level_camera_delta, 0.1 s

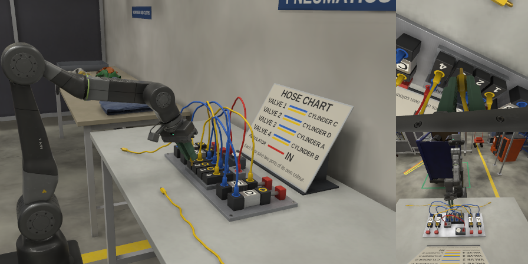R -17 438 1154, 41 89 22, -78 22 59, 14. Base. Camera 551, 0 30 95, 100 -2 0

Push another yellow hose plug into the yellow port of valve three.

R518502509515510495486 B500500500
